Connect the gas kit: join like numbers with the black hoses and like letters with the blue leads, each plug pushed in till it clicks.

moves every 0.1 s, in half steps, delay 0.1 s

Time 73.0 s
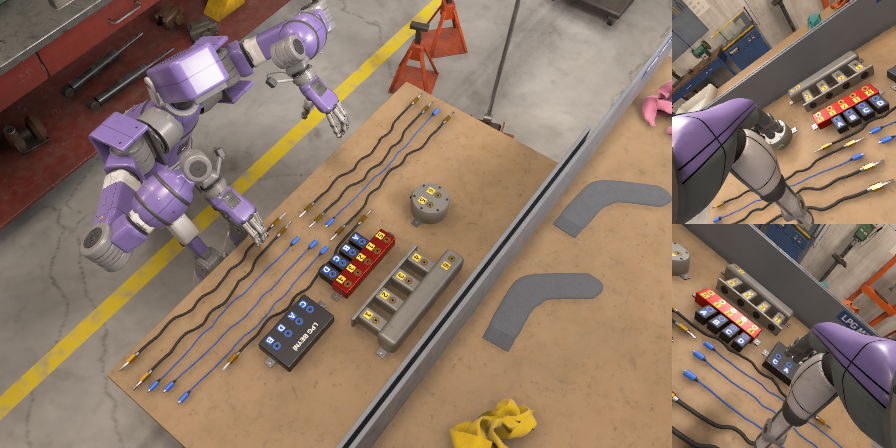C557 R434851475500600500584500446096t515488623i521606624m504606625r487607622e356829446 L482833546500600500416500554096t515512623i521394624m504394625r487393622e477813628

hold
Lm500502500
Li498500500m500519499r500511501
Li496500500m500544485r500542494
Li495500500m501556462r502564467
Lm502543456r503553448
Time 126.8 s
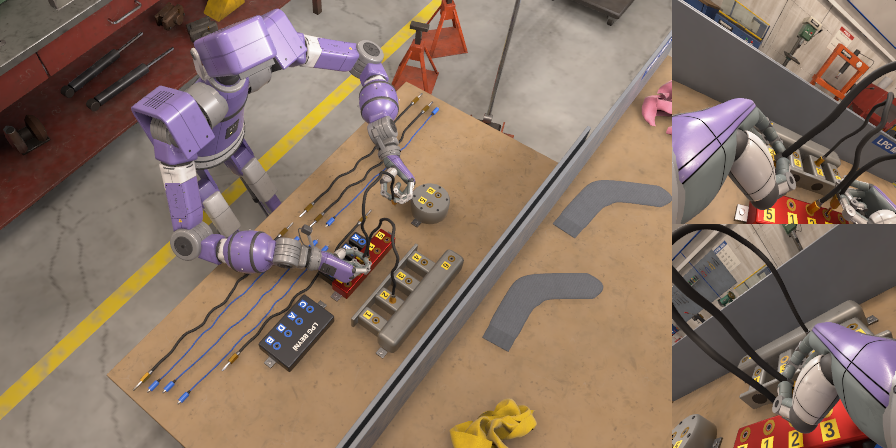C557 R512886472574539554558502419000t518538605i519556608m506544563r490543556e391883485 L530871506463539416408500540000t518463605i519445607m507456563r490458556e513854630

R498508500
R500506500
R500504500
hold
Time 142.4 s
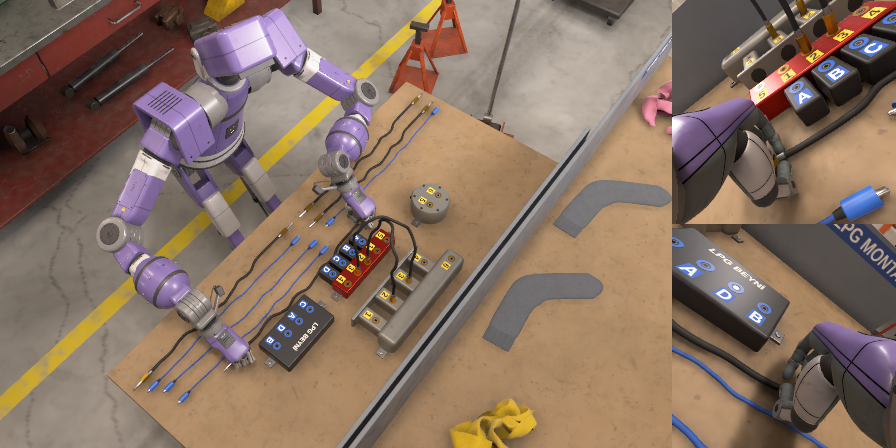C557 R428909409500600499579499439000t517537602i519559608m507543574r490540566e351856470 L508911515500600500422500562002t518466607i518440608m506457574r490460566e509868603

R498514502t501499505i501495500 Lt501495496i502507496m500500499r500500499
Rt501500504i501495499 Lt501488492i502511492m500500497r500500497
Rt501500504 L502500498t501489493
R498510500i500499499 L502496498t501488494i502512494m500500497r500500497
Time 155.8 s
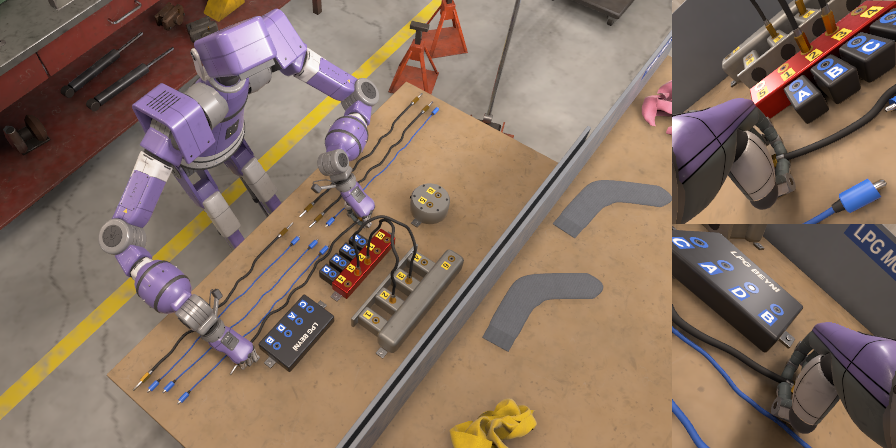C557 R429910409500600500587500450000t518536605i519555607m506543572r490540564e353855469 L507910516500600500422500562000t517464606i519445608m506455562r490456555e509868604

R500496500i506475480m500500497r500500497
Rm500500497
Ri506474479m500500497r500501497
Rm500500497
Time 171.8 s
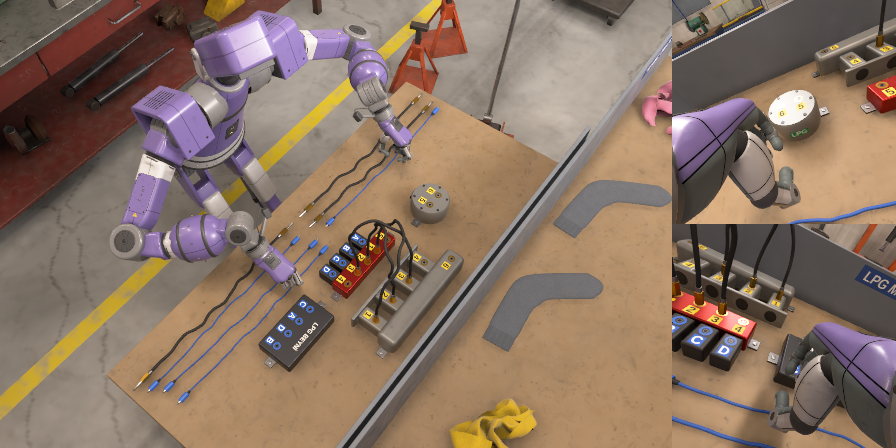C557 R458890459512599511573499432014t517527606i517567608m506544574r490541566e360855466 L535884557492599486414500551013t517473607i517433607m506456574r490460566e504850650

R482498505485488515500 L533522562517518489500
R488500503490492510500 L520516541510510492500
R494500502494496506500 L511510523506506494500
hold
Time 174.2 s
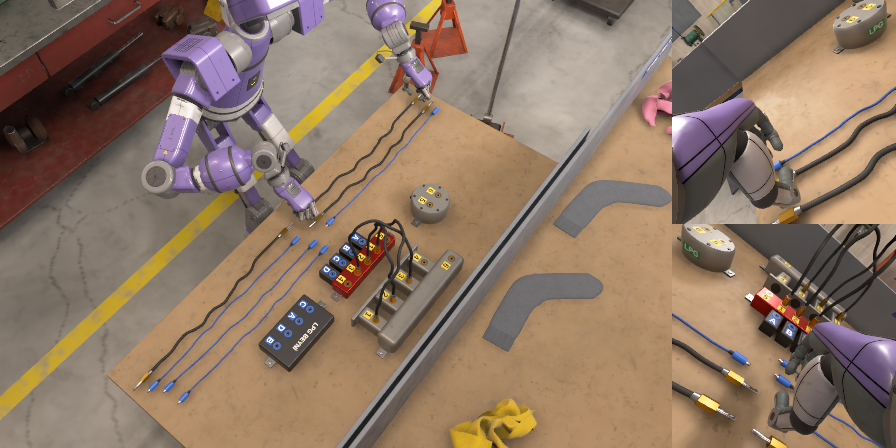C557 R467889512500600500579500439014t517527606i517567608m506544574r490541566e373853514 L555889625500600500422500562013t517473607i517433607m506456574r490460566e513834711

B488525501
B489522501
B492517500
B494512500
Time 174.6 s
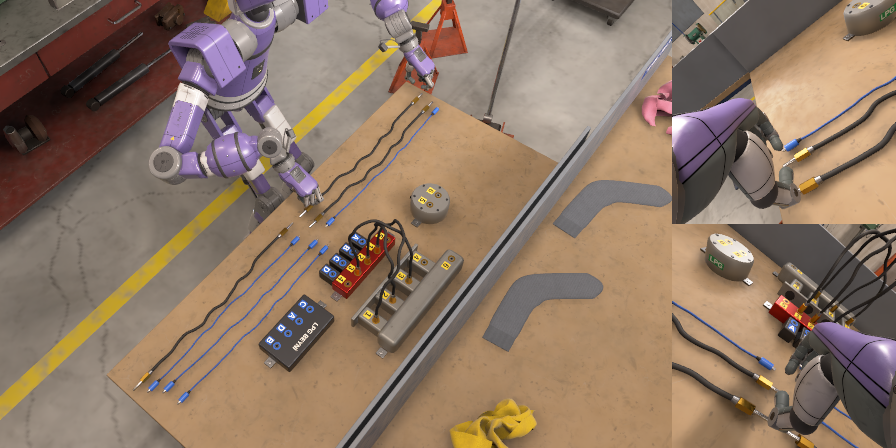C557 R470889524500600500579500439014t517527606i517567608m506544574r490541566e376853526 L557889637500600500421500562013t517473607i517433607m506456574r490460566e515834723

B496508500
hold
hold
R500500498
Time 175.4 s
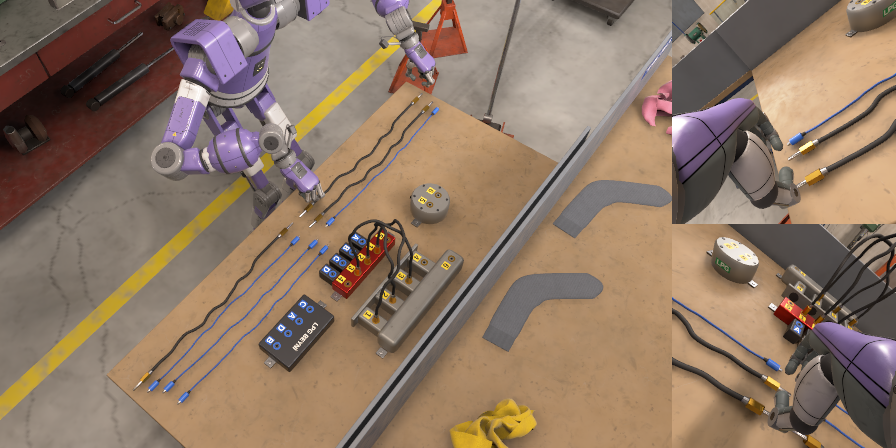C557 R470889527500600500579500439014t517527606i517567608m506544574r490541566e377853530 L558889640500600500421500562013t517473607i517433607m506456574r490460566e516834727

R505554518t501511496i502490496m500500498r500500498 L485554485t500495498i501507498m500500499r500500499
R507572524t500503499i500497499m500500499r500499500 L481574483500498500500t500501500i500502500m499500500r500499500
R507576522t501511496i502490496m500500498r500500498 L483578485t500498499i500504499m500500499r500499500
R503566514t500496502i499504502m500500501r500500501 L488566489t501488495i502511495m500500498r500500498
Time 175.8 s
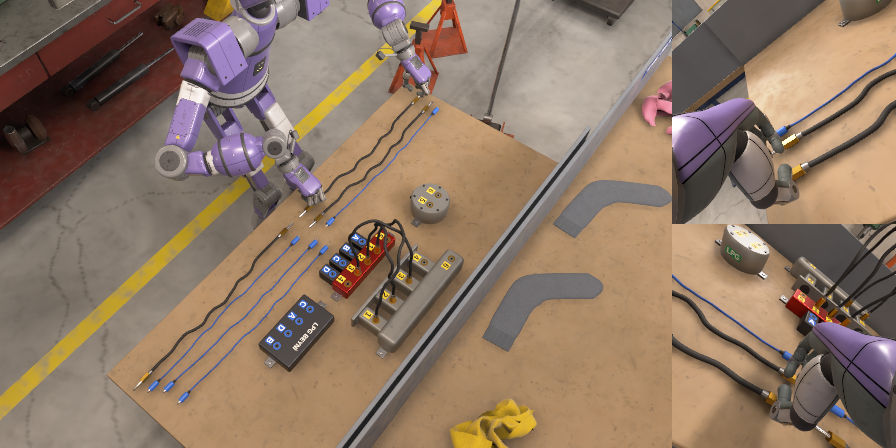C557 R471901531499600500579500439005t518533604i518561606m507544573r490540566e377858533 L555901637500600500421500561009t517471606i518437607m506457574r490460566e515844725

R500548504t500497502i500500502 L496546496t500497501i500501501m500500501r500501500
R500530502t500498503i500499503 L500530500t500498502i500503502m500500501
R500516500i500497501 L500518500t500501503i500501504
R500508500t500504500i500496500 L500512500t500501500i500501500
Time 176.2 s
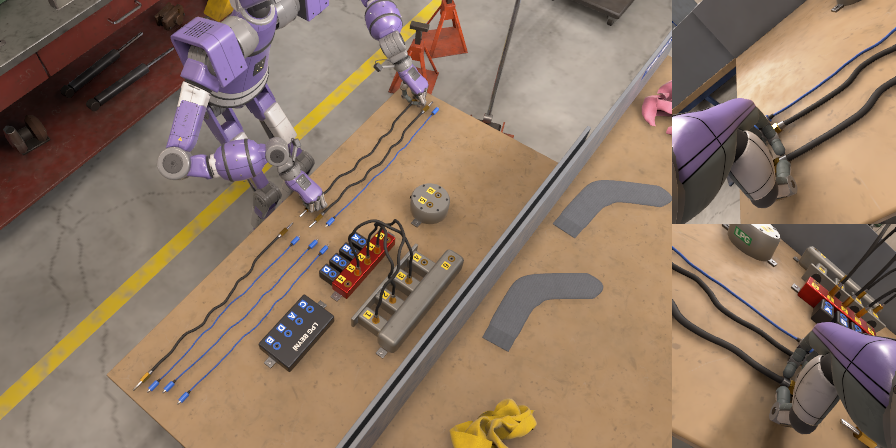C557 R472910532500600500579500439005t518532606i518560608m507544574r490540566e377863536 L554910636500600500421500561002t517466606i518441607m506457574r490460566e513852723

R500504500t500504500i500495500 L500504500t501489494i502511493m500500498r500499498
Lt502485491i503514490m500500497r500500497
Rt500502498i501497498 Lt502484491i503515491m500500497
Rt502514492i503487492m500500498r500500497 Lt502485492i503514492m500500497r500500497
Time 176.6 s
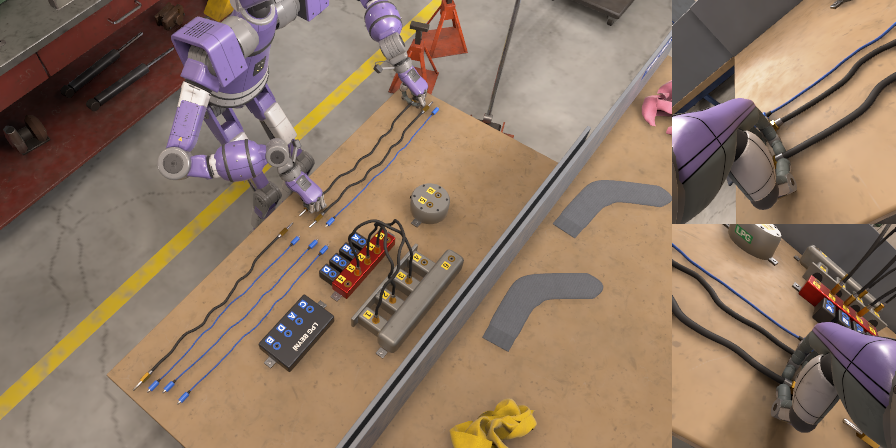C557 R472911532500600500579500439001t518535607i518557608m507544574r490540566e377864537 L554911636500600500421500561000t518464605i519444606m506457572r490460564e512853723

Rt503523485i505479485m500500497 L500498500i503514492m500500497r500500497
R500494500t503525482i505477482m500500497r500500497 L500494500t501488494i502512494m500500497
R500490500t503525482m500500497r500500497 L500490500m500500497r500499497
Ri505477482m500500497 Lm500500497
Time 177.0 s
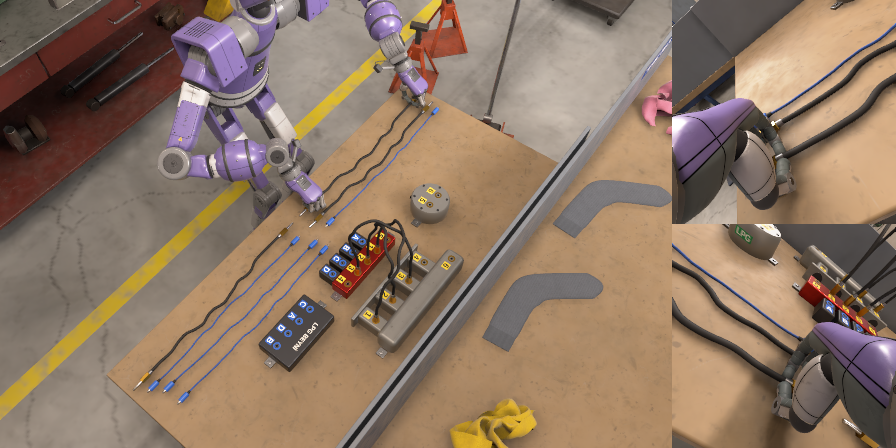C557 R472910532500600500579500439000t519537605i519556607m507544571r490541563e377863537 L554910636500600500421500561000t518464605i519444607m506456568r490460560e512853723

Rm500500497r500500497 Lt501487493m500500497r500499497
Ri505476482m500500497r500501497
Rm500500497 Li502513493m500499497r500499498
Rt503525482m500500497r500501497
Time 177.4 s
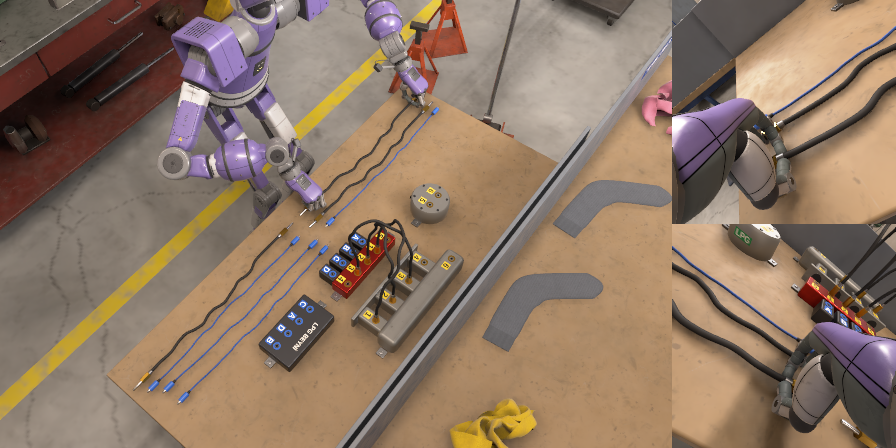C557 R472910532500600500579500439000t519538605i519556607m507544567r490541559e377863536 L554909636500600500421500561000t518464606i520444607m506456565r490459557e512852723

hold
R500498500i506475481m500500497r500501498 Lm500499499r500499499
hold
R500498498
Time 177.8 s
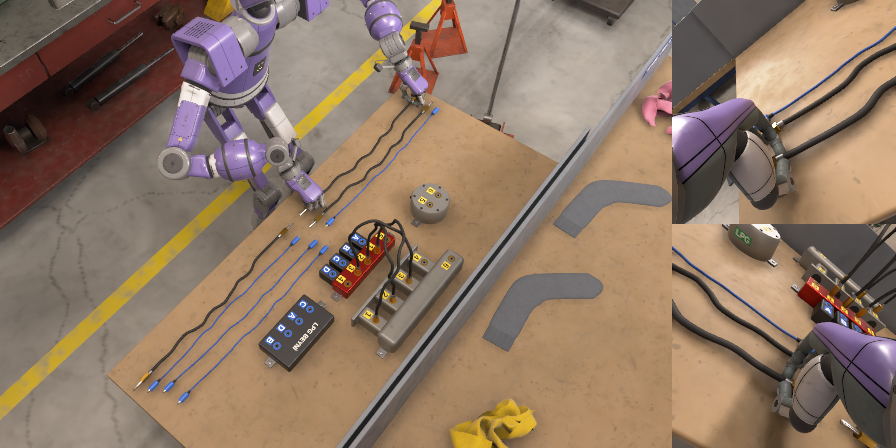C557 R472909532500600500579500439000t518538605i519556607m507544564r490542557e377863536 L554910636500600500421500561000t518464606i519444607m506455563r490458556e512852723

hold
hold
hold
R500498500504500496500 L500498500498500502500
R500494502506500494500 L500494500494500506500
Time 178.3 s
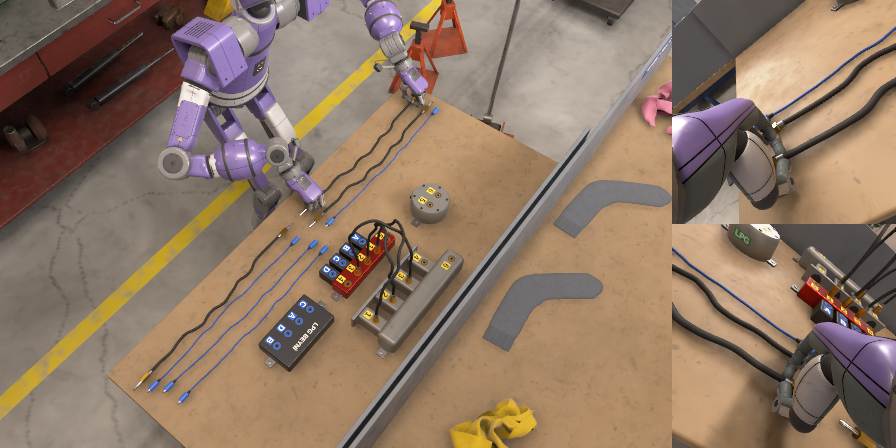C557 R472909532500600500579500439000t518538605i519556607m507544563r490543557e377863536 L554909636500600500421500561000t518464606i519444607m506455562r490457556e512852723

R500490502512502491500 L500490500488500509500
R500488502519502487500 L500488498481500513500
R502484502523500481500 L498486498477502519500
R502482504527500479500 L496482496473502523500
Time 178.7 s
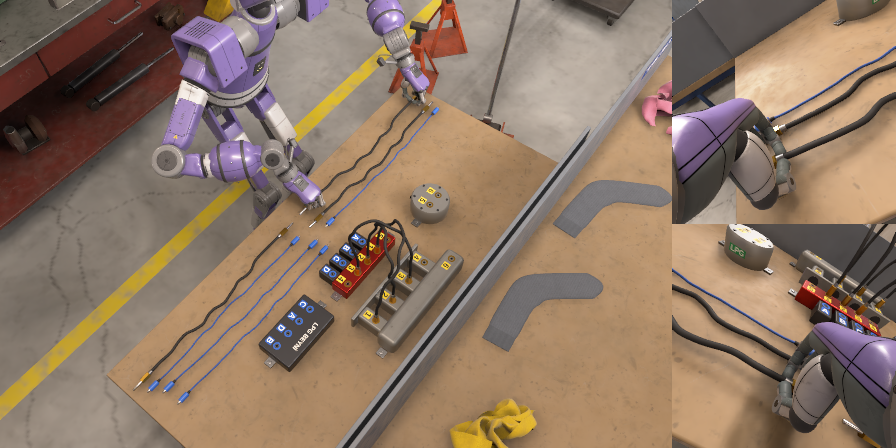C557 R472907532508599511579500439000t518538605i519556607m507544563r490543557e374860536 L554907635492599489421500561000t518464606i519444607m506455562r490457556e512848725

R504480504529500477500 L494480494471500523500
R506480506529500475500e472468497 L494478492471500523500
R508480510529500477500e480472495 L492478490471500523500
R512478509529502477500e486480497 L493478486471500523500
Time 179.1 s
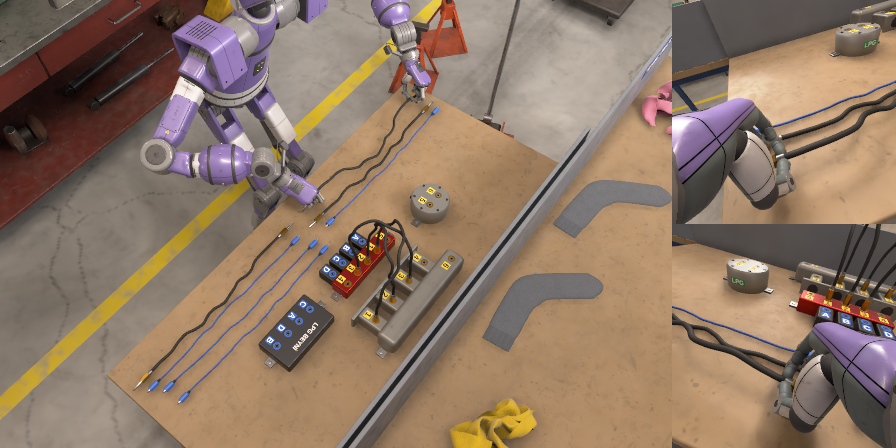C557 R474902535525592531579500439000t518538605i519556607m507544563r490543557e367854535 L552903633475592469422500562000t518464606i519444607m506455562r490457556e513840728

R518478503527506477500 L495478476473498523500
R526478495525508479500 L498476462473496521500
R537478486521514483500 L501476440475496519500
R545478476517518485500 L503476424479496515500
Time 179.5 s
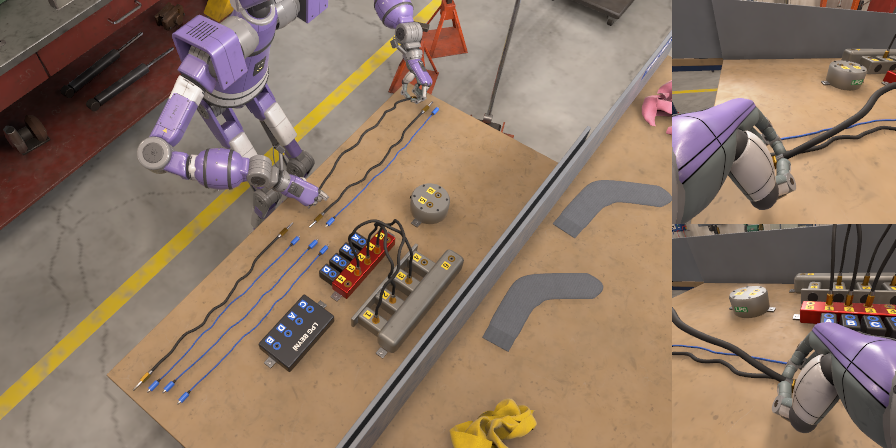C557 R479897535540579547576500435000t518538605i519556607m507544563r490543557e366852535 L550897626463579451420500560000t518464606i519444607m506455562r490457556e513841728

R553480468515524485500 L508476408481494513500
R558480462511526486500 L510476402483492511500
R562478463509528488500t503526480i506474480m500501500r500501499 L508476398486492509500t502485492i503514492
R564478463509528488500t504527480i507474479 L508476398488492509500t502482489i504517489
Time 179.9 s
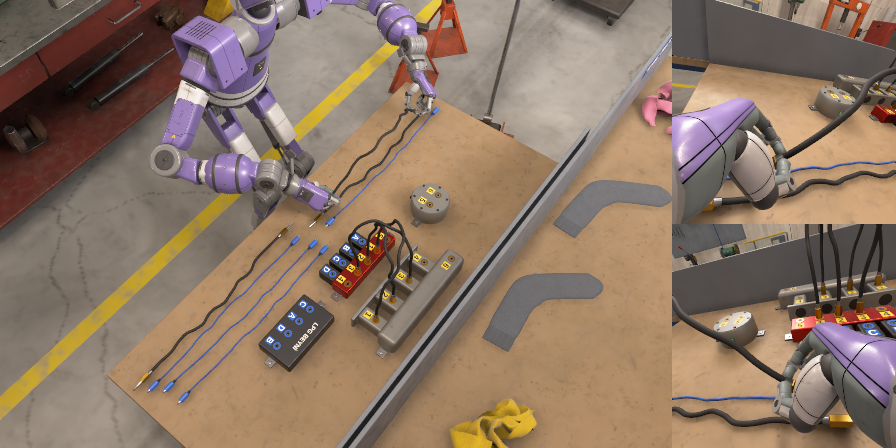C557 R491892528556569546563500423000t518538605i519556607m507544563r490543556e373861537 L552892605458567439418500557000t518464606i519444607m506455562r490457556e515858716

R564482465507528488500 L508478400488492507500t502480487i504519487
R564482467506528490500 L508478400490492506500t503477485i505521485
R567482469504528490500 L506478398490492506500t504475482i506523482
R569484469505528488500 L506478398490492506500t504473480i506525480
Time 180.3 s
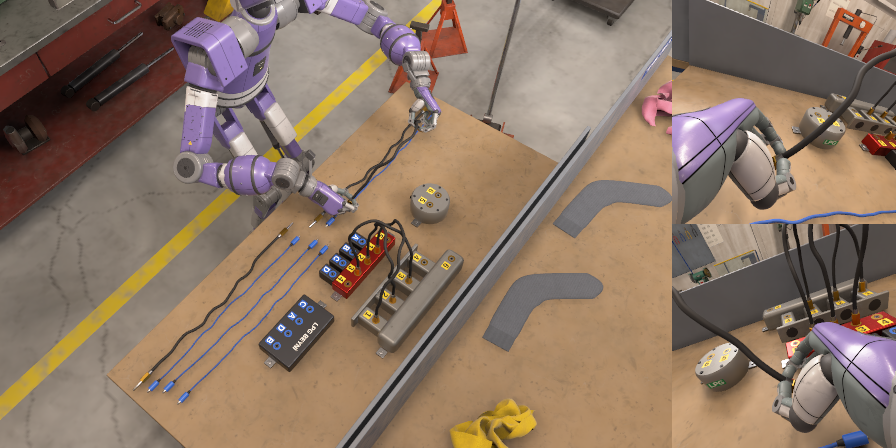C557 R506888520570562537546500411000t518538605i519556607m507545563r490544556e387873541 L554886583458559432415500553000t518463605i519445607m506455562r490457556e519868697

R569488469505528488500 L506480398492492504500
R571488469502528490500 L507482396492492504500
R567490469500528490500e585520530 L506484398492492504500
R563494469500528490500e581514532 L506486400492492504500
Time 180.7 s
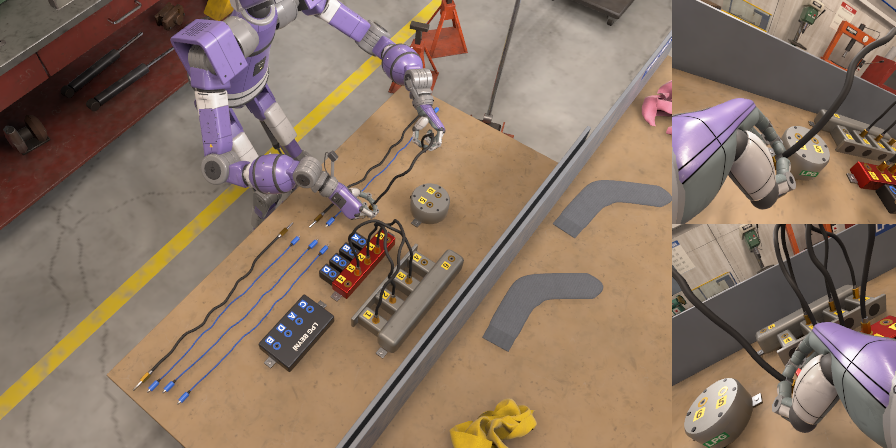C557 R522884513581555523527500404000t518538605i519556607m507545563r490544556e405881547 L555882560459553426412499548000t518463605i519444607m506455562r490457556e520873676

R556496466501528488500e576512537 L504488400490492504500
R550496462501530488500e574508539 L503492396490494504500
R536498458501532488500e564504537 L505494394490494504500
R522500457501530488500e549500526 L505498396492492504500
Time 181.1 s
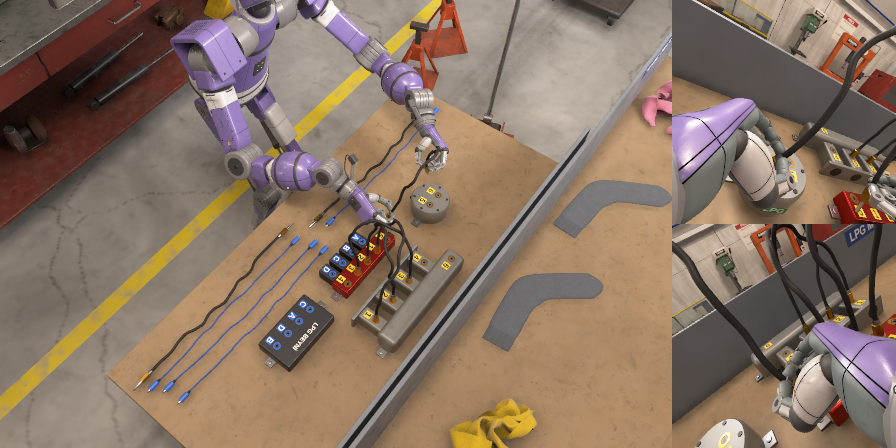C557 R533883505588547506507500400000t518538606i519556607m507545563r490544556e421883554 L556879538460546421410500545000t518463605i519444607m506455562r490457556e519871655

R508502458498526490500e530498511 L500502406492492504500
R498502462498524492500e516496501 L499504422492494502500
R495500472498518492500e506496496 L502504446494496502500
R495498482498510494500e502496496 L503502468496496502500
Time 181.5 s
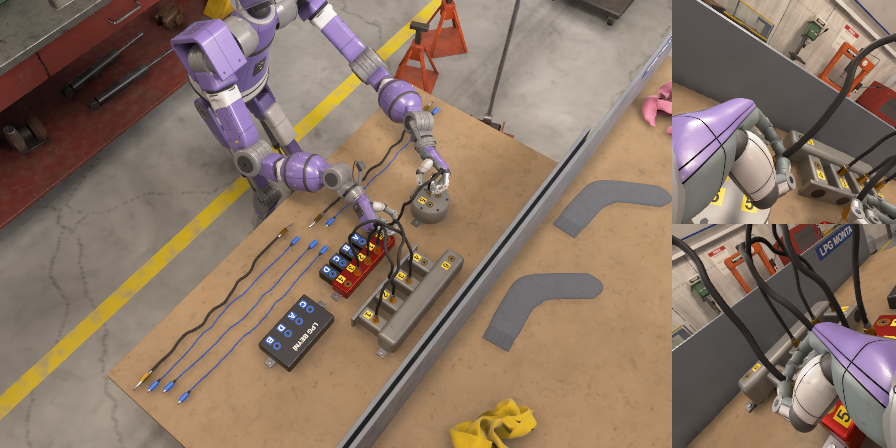C557 R535883495591541489488501401000t518538606i519556607m507545563r490544556e428882557 L556878518462540417409500541000t518463605i519444607m506455562r490457556e515865635

R494500490498506498500e500498498 L503504484t504474481i506524481
Lt503477484i505523484
L502502500t502480488i504519488m500500499r500499499
Lt502484491i503516491m500499498r500499498
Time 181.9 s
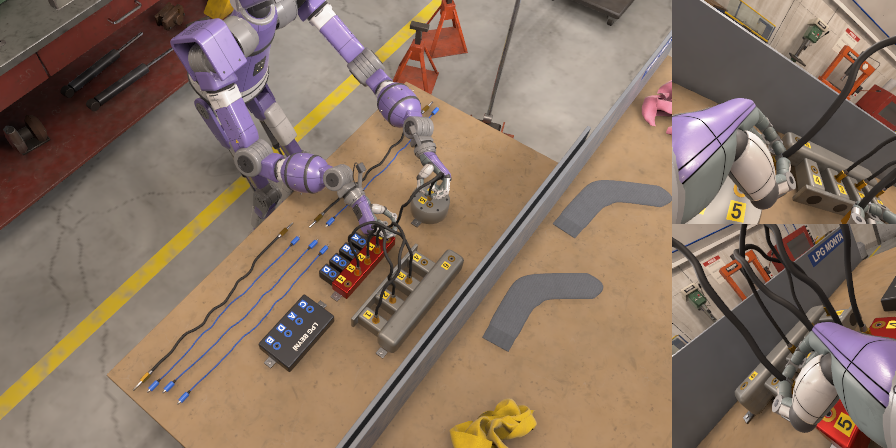C557 R534883493591539486484500401000t518538606i519556607m507545563r490544556e428882557 L557879515463539416408500540000t518463606i519444607m506455562r490457556e514861630

Lt502486492i503514492m500500499r500499499
hold
hold
hold
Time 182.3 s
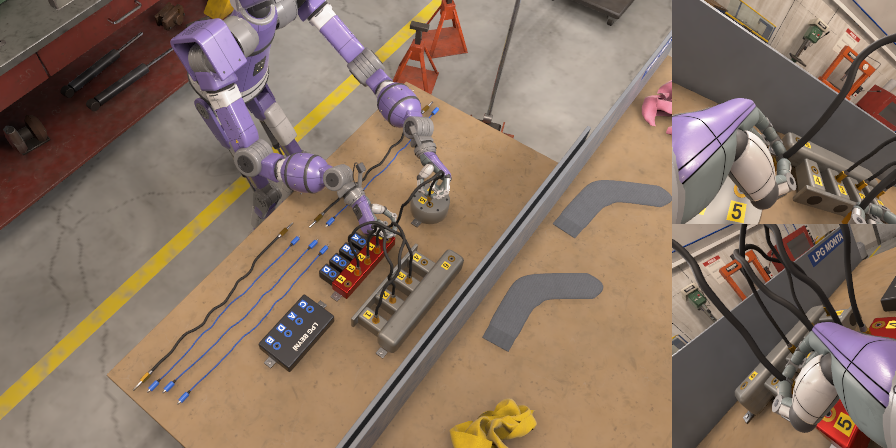C557 R534883493591539486484500401000t518538606i519556607m507545563r490544556e428882557 L557879515463539416408500540000t518464606i519444608m506455561r490456554e514861630

hold
Lm500500501r500501501
hold
hold
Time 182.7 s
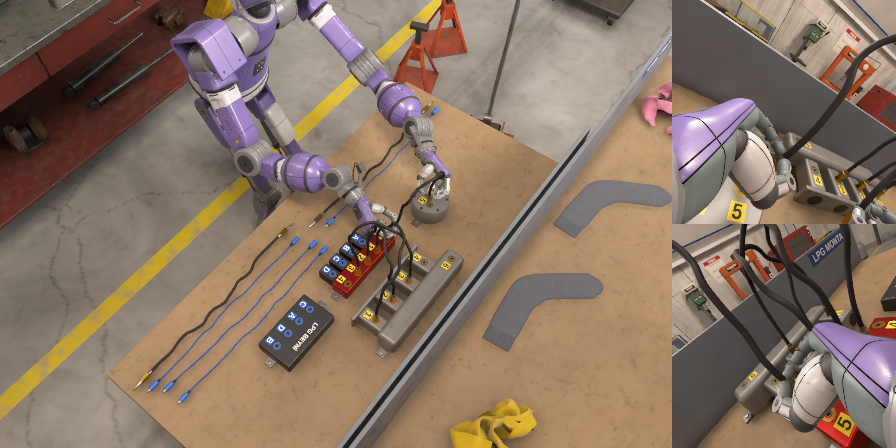C557 R534883493591539486484500401000t518538606i519556607m507545563r490544556e428882557 L557879515463539416408500540000t518464606i519444608m506455562r490457555e514861630

hold
hold
hold
hold
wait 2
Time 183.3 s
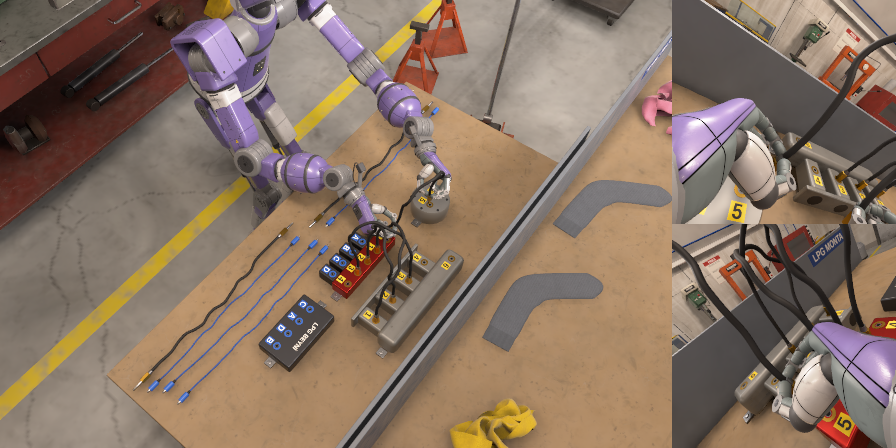C557 R534883493591539486484500401000t518538606i519556607m507545563r490544556e428882557 L557879515463539416408500540000t518464606i519444608m506455562r490457555e514861630

hold
hold
hold
hold
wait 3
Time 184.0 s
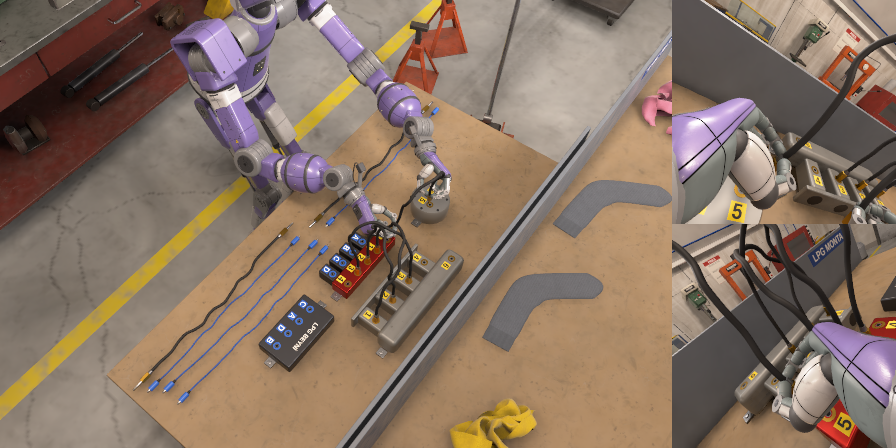C557 R534883493591539486484500401000t518538606i519556607m507545563r490544556e428882557 L557879515463539416408500540000t518464606i519444608m506455562r490457555e514861630

hold
hold
hold
hold
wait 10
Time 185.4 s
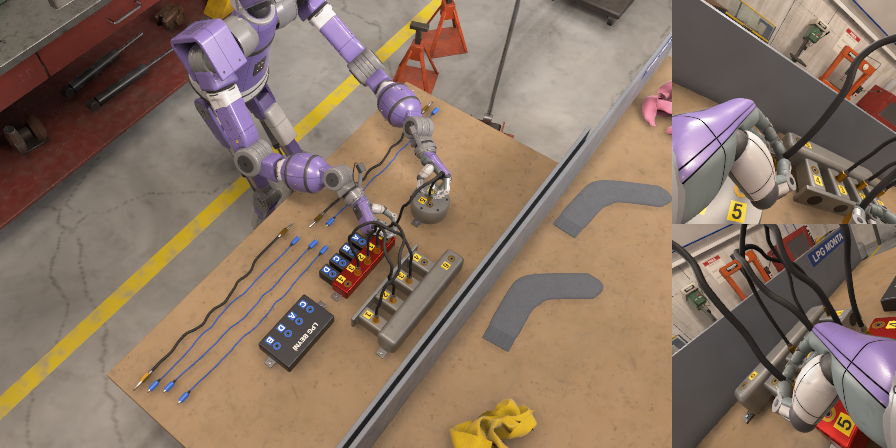C557 R534883493591539486484500401000t518538606i519556607m507545563r490544556e428882557 L557879515463539416408500540000t518464606i519444608m506455562r490457555e514861630

hold
hold
hold
hold
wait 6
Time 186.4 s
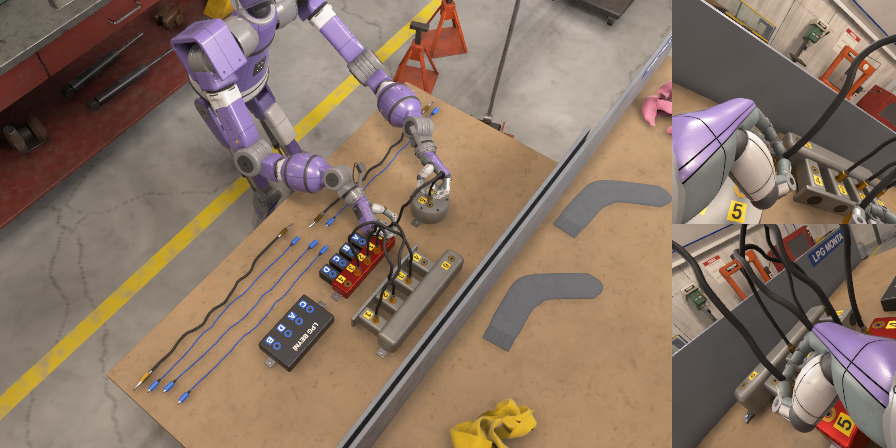C557 R534883493591539486484500401000t518538606i519556607m507545563r490544556e428882557 L557879515463539416408500540000t518464606i519444608m506455562r490457555e514861630

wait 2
R494506500498498502500 L502504502500502496500
R490510500496498502500 L504508504498502494500
R492512498 L504510504
R496510498 L502510502
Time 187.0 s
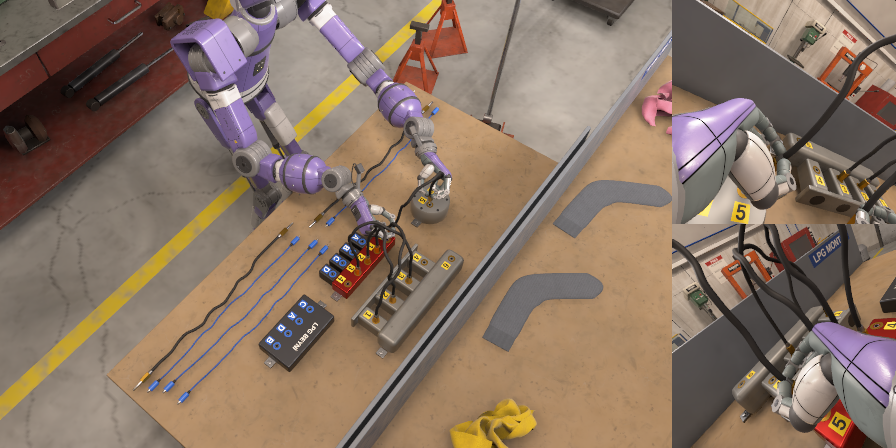C557 R533884493591539486485498401000t518538606i519556607m507545563r490544556e427882557 L557880516463539416409502541000t518464606i519444608m506455562r490457555e514862630

R498512500 L500510500
R498514500 L500512500
R498514500 L500512502
R498510500 L500510502
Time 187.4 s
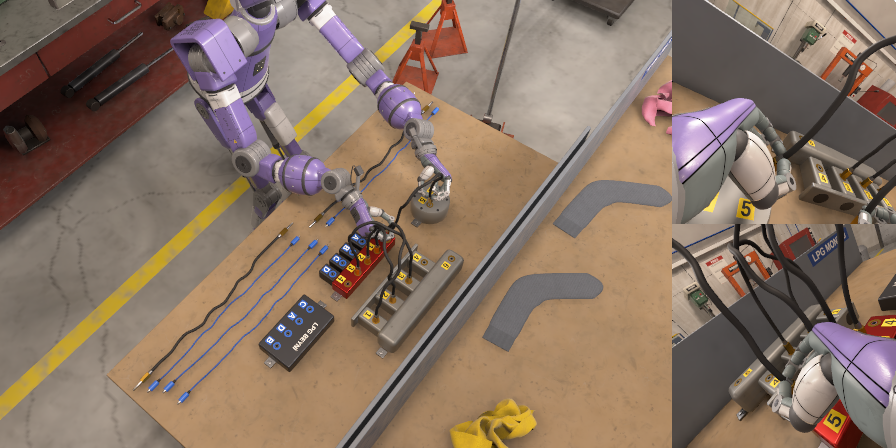C557 R533887493591540486485498401000t518538606i519556607m507545563r490544556e427883557 L558882516463539415409502541000t518464606i519444608m506455562r490457555e513862630

hold
hold
hold
hold
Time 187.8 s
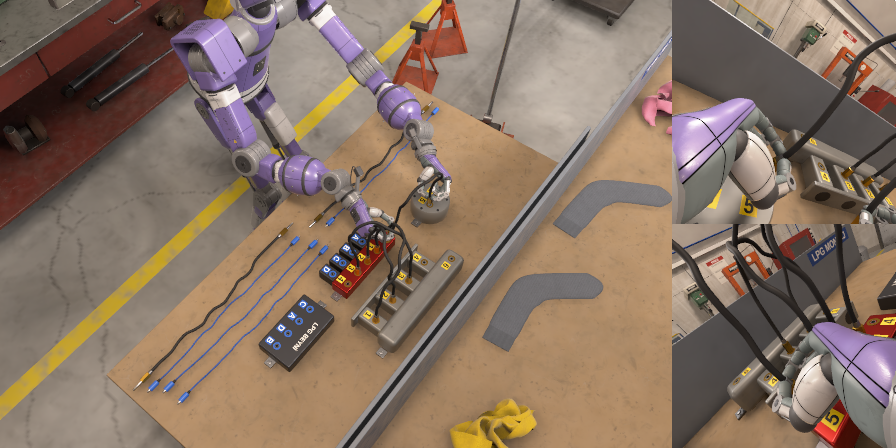C557 R533887493591540485485497401000t518538606i519556607m507545563r490544556e426883558 L557883516463539415409502541000t518464606i519444608m506455562r490457555e513862630

hold
hold
R494502500502502504500 L504500506
R490502500504502510500 L505500512
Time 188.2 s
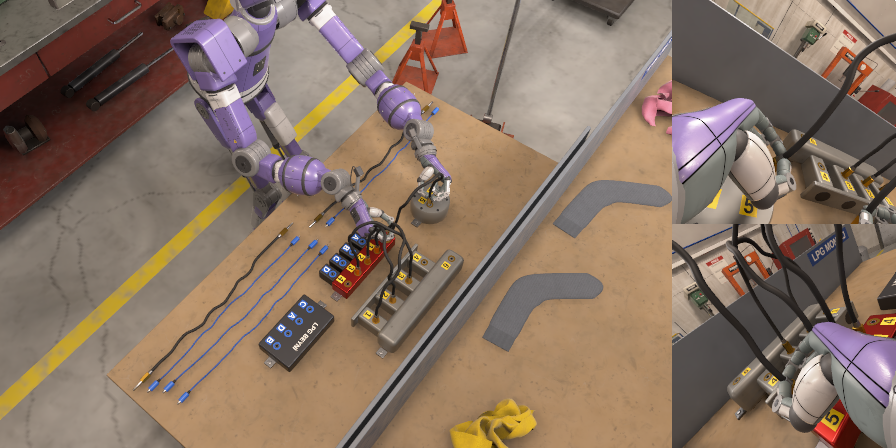C557 R532888493590540485485497401000t518538606i519556607m507545563r490544556e426883558 L557883517463539416409502541000t518464606i519444608m506455562r490457555e513862630

R486502501505502514500 L507502516t501484491i503515491
R484502501505502516500 L507500516t502481488i504518488
R488500501507502524500 L505500512t503478486i505520486
R494500500509504532500 L504502506t503476483i505522483
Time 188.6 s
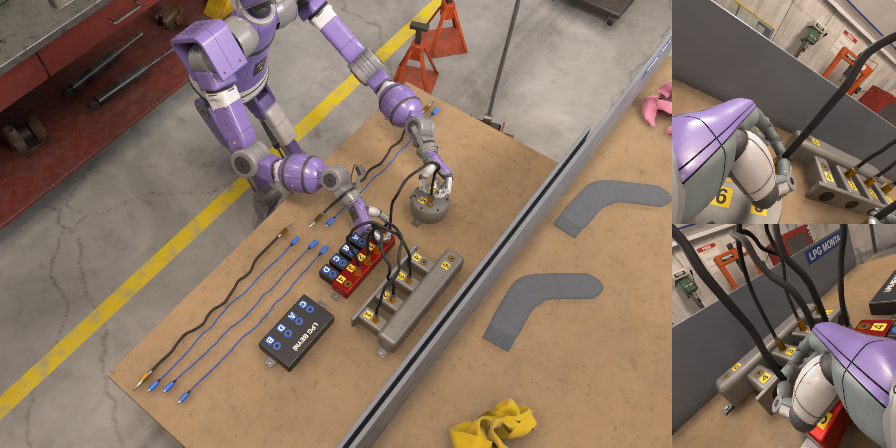C557 R530889494585551486484498401000t518538606i519556607m507545563r490544556e426882556 L559883520463539415409502541000t518464606i519445608m506455562r490457555e514864633

R498500500508506536500 L500504500t503475482i505523482
R498500500508506538500 L500506500t504473479i506525479
R500500500508504538500 L500506500t504472478i506526478
R500502498510504538500 L500506500t504472479
